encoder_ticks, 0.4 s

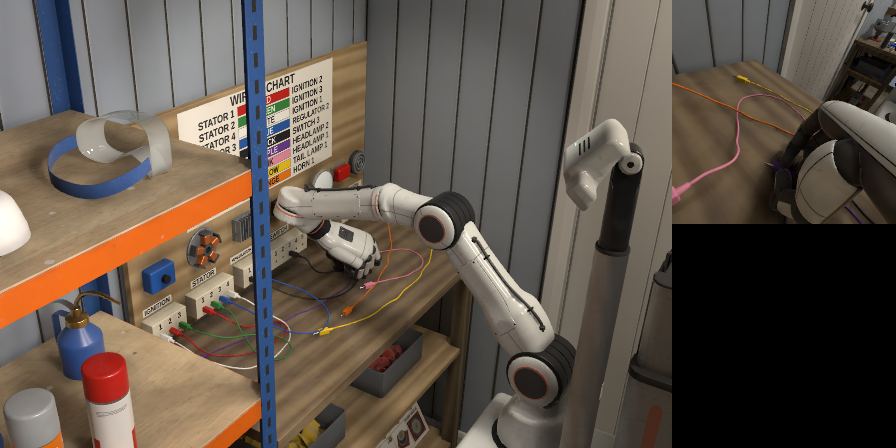R joints 4 38 69 -76 122 119, 640 -206 -1, 15 -34 -93, -91 -42 0, 0, tips 24 53 154, 26 81 156, 9 61 96, -14 57 86, -30 57 77. Torso joints 277. Base. Camera -291 1284 1011, 50 -74 -45, -83 -56 1
2093,2483,2835,1185,3433,3407,0,24,53,154,26,81,156,9,61,96,-14,57,86,-30,57,77,277,0,0,2048

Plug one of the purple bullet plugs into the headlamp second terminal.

2109,2466,2845,1179,3426,3388,0,27,73,144,30,61,145,9,62,90,-15,59,80,-30,58,73,277,0,0,2048
